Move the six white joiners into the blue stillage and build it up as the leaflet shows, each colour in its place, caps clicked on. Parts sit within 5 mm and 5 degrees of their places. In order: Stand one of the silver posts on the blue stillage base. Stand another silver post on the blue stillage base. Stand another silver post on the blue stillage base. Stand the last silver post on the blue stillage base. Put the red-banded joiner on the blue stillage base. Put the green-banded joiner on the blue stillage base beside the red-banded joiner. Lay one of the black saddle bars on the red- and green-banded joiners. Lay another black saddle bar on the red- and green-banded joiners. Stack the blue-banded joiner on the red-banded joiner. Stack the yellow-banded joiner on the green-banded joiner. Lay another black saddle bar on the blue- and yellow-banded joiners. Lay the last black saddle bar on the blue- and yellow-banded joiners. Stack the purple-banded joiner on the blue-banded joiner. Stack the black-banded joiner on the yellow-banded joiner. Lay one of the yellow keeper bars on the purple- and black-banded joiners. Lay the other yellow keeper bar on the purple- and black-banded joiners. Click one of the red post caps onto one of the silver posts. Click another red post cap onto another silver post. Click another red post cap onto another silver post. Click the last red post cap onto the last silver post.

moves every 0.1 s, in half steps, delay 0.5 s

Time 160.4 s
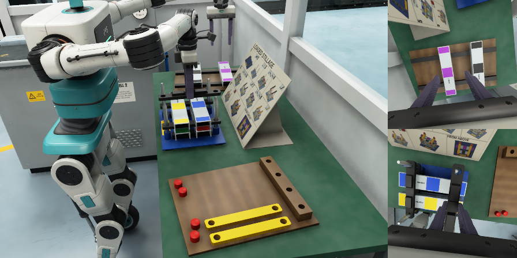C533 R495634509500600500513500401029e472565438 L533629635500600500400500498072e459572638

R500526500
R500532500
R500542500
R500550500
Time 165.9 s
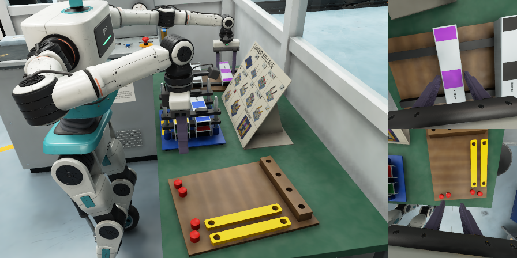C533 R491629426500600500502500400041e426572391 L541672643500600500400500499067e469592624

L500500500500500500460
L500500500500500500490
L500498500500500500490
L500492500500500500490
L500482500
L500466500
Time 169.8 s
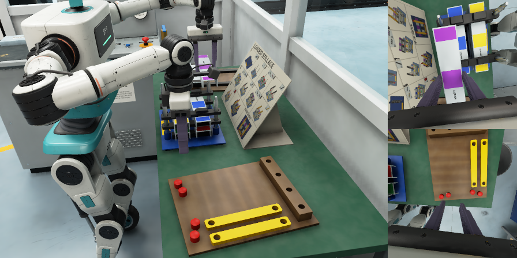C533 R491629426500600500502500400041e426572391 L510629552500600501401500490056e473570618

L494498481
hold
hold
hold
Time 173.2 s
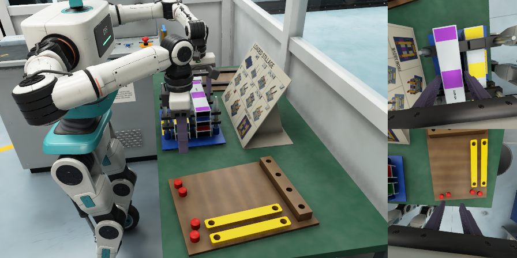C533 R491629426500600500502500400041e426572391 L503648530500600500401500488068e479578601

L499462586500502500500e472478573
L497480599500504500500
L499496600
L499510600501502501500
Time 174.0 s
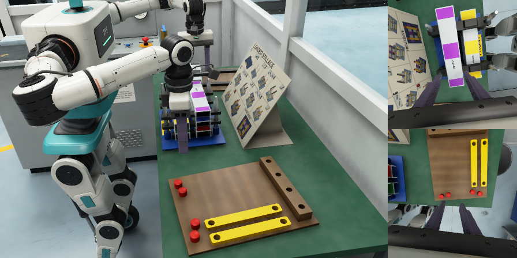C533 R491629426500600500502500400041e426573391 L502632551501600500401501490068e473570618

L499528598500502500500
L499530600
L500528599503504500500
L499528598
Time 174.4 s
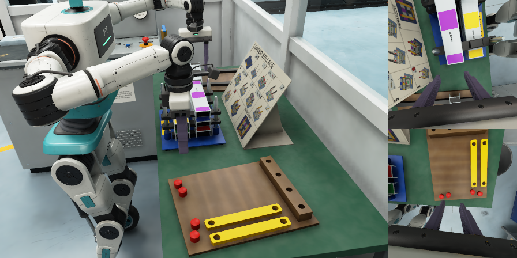C533 R491629426500600500502500400041e426572391 L502636573500600500400500492068e463574634

L499528598500502500500
L500528599500502500500
L500528599
L499528598501502499500e459502520
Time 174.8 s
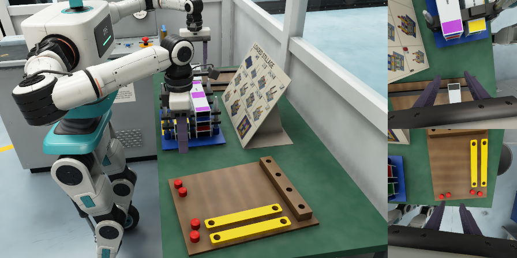C533 R491629426500600500502500400041e426572391 L502643595500600499400500493068e450577647

L500526596501504499500e464498516
L499524586
L500520572
L500514554
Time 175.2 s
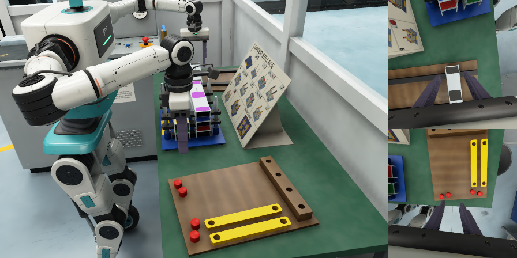C533 R491629426500600500502500400041e426572391 L502649616500600499400500496068e438580654

L501510537500502500500
L500506518
L500502506
hold
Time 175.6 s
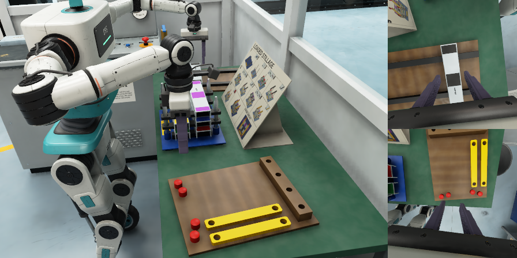C533 R491629426500600500502500400041e426572391 L501654636500600500400500498068e430581657

hold
hold
hold
L501512499
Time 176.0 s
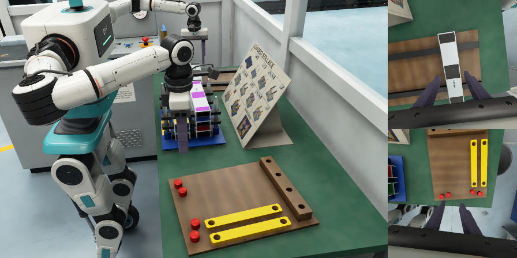C533 R491629426500600500502500400041e426572391 L501656643500600499400500499068e428581658

L501528499
L500544500
L500552500
L500548500
L500540500
L500528500
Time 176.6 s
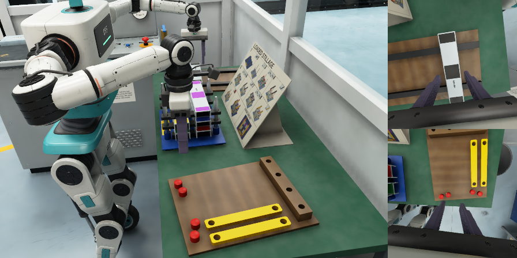C533 R491629426500600500502500400041e426572391 L502657643500600500400500499068e428582658

L500518500
L500508500
hold
hold
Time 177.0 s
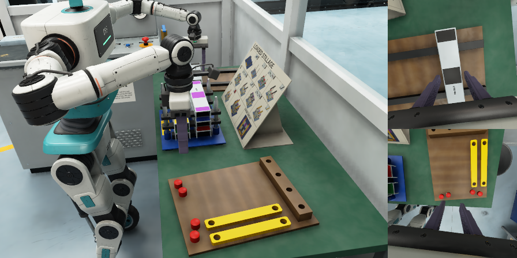C533 R491629426500600500502500400041e426572391 L502667643500600500400500499068e430584657

L500500500500500500460
L500500500500500500460
L500500500500500500460
hold
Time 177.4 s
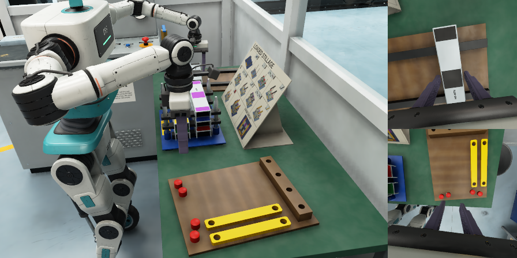C533 R491629426500600500502500400041e426572391 L502672643500600500400500499068e430585657

L500500500500500500460
L500500500500500500490
L500498500500500500490
L500490500500500500490
L500480500
L501466499
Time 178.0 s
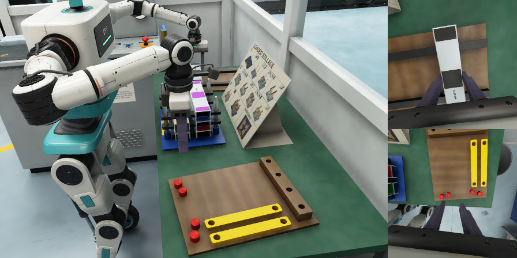C533 R491629426500600500502500400041e426572391 L502672643500600500400500499056e430585657

L501456499
L500452500
L500458500
L500474500
hold
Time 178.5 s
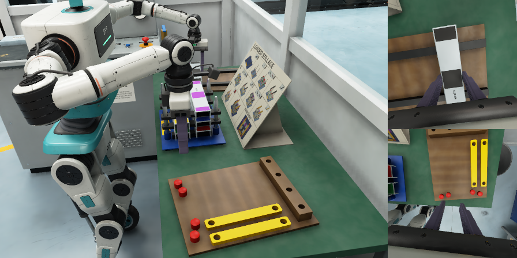C533 R491629426500600500502500400041e426572391 L501669643500600500400500499056e430584657

L500498500
hold
L500496497
L501488483
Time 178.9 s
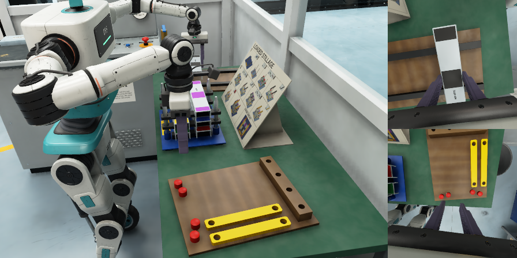C533 R491629426500600500502500400041e426572391 L502660643500600500400500499056e428583658

L501480465
L500468443501498501500e513490496
L500460428e522488494
L499452415500498500500e526488493
L495448408e528486486
L495446405500498500500
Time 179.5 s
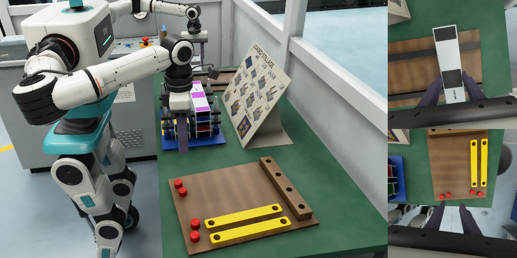C533 R491629426500600500502500400041e426572391 L502659641500600500400500499056e429582657

L494448403499498501500
L493448402499498501500
L489452400499498501500
L486464397500498500500
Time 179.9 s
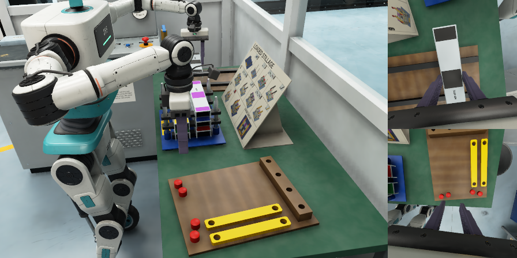C533 R491630426500600500502500400041e426572391 L502651627500600500400500497056e433580656

L486478394500498500500e553482463
L485488393499498501500e556482455
L481490391497496500500e555488451
L478490391e557488441
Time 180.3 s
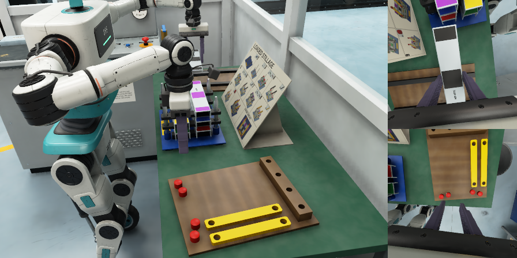C533 R491629426500600500502500400041e426572391 L500640605500600500400500495056e442577652

L476488392500498500500e557488435
L475490394499498501500e553486431
L475490394499498501500e549484426
L471488395499496501500
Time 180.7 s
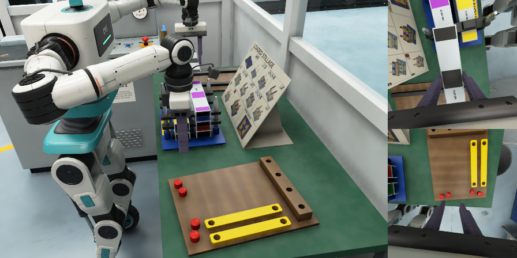C533 R491629426500600500502500400041e426572391 L497634583500600501400500493056e454573643

L469488396
L473490409499498499500
L476492425
L482494444
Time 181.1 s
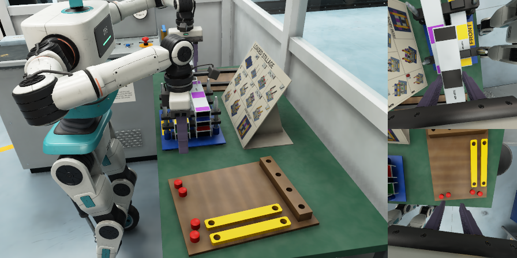C533 R491629426500600500502500400041e426572391 L492632559500600501400500491056e466571629

L487494461
L493496480499498501500
hold
L500500500
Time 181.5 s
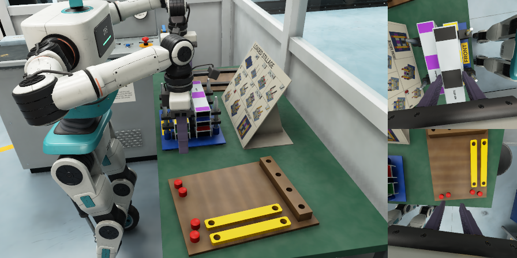C533 R491629426500600500502500400041e426572391 L486630537500600501401500489056e476568611

hold
L500500500
L500512500
L500526500e500504503
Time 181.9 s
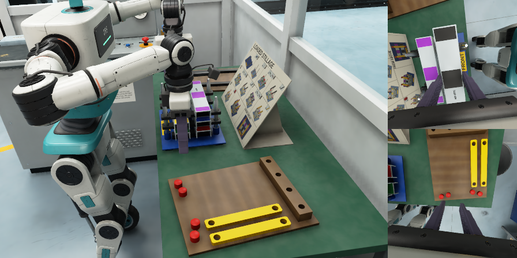C533 R491629426500600500502500400041e426572391 L483629528500600500401500488056e478567602

L501544501
L501552501
L499554501
L500548500
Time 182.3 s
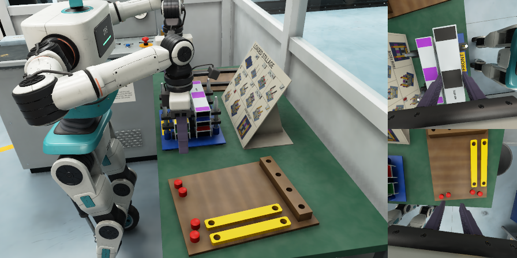C533 R491629426500600500502500400041e426572391 L483630528499600500401499488056e478567603

L500536500
L499524499
L500514500
L500510500
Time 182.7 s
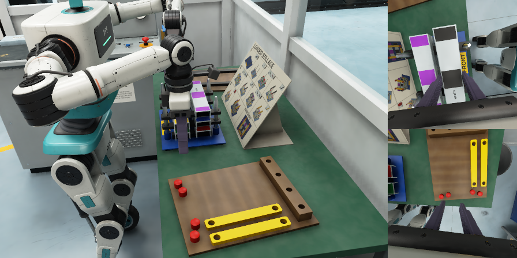C533 R491629426500600500502500400041e426573391 L483640528499600500401499488056e478571603

hold
hold
L500500500501500499500
hold
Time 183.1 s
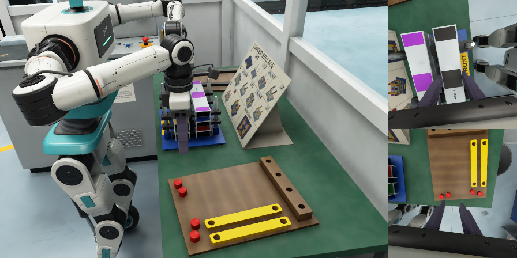C533 R491629426500600500502500400041e426572391 L483647528499600500401499488056e479576603

hold
L499500501500500500512
hold
hold
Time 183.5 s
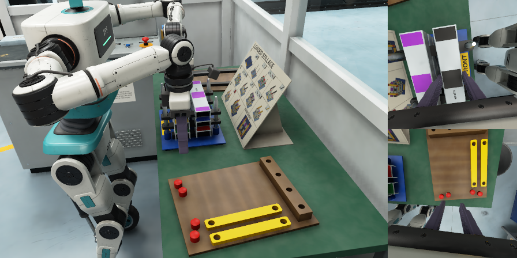C533 R491629426500600500502500400041e426572391 L483648528500600500401500488056e479576603

hold
hold
hold
R500502497500500500496 L500498500
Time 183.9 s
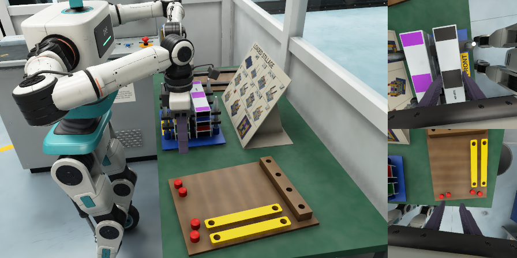C533 R491629426500600500502500400041e426572391 L483648528500600500401500488056e479576603

R504510486 L500482500
R507522469 L503464503
R510534451 L509452519500494500500
R513544437 L516450539501486501500
R515550427 L526462568501478501500
R517556420e492508497 L530480591500472500500e467488580
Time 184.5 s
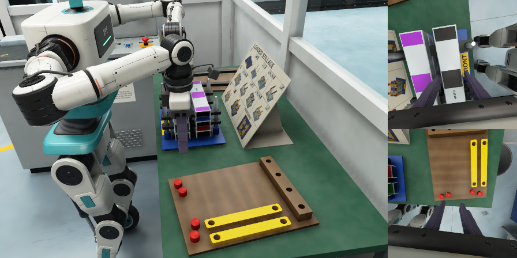C533 R491629426500600500502500400041e426573391 L483648528500600500401500488068e479576603

R518558415e497506500 L527488602500468500500e460492587
R519556413 L522488603500468500500e453496585
R519558413 L517488603501468501500
R520558418 L511488605501468501500
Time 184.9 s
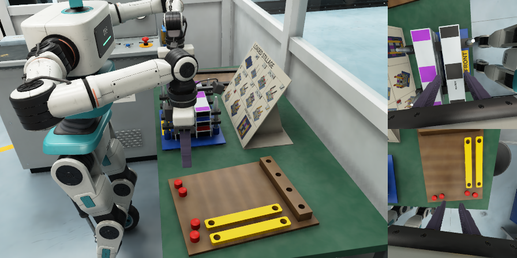C533 R494636416500600501502501400037e424575390 L485639532500600500401500483068e477572607

R518552427 L505488605503468500500
R515542439 L498490606503466500500
R513530454 L491488604500466500500
R507520469 L486488601500468500500
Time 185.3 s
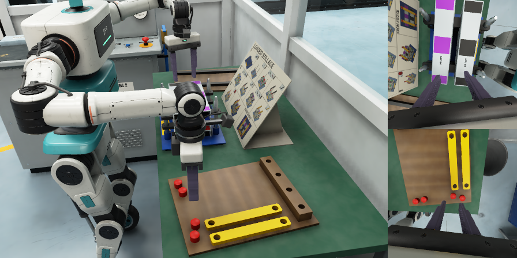C533 R497649398499600501502501400037e423577389 L491635553500600499408500461068e469570626

R505510485 L484490590501470501500e434498543
L483492574503474500500e441498534
Re499494499 L486492556503482500500
L489494539501488501500
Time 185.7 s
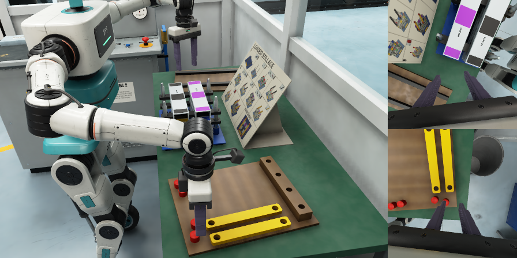C533 R501660381499600501502501400037e428580391 L492632576500600500421500439068e455572642

R500500500 L493498519501492501500
hold
hold
hold
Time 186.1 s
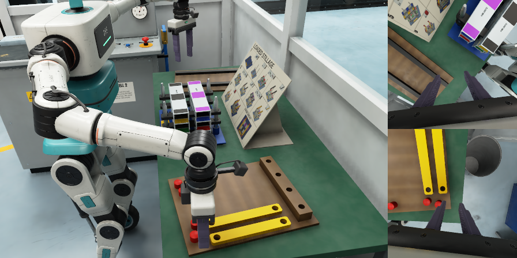C533 R502663377500600501502501400037e430582392 L488630596500600499436500423068e439573652

B500500501
B500500511
B500500528
R503500503 L500500503 B500500545
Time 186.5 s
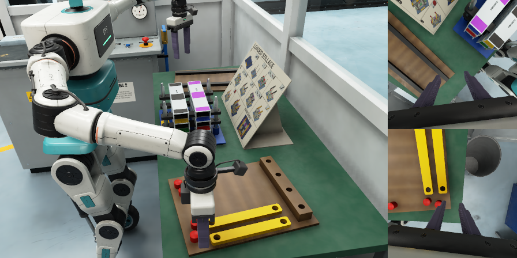C533 R502663377500600500502500400037e430581392 L487629601500600500441500419068e435573655

R504498504 B500500555
B500500556
L500500500 B500500548
B500500533
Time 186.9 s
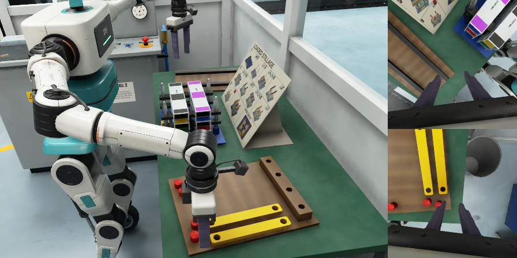C533 R504663378500600500503500400037e431581392 L486629602500600500442500418068e434573655

B500500514
R497502497 L500500497
hold
R499500499 L501500499
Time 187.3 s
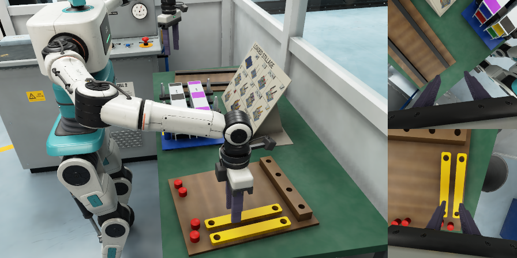C533 R525663398500600500518500402037e451581400 L473629616500600500455500411068e413573660

hold
hold
hold
R499514499
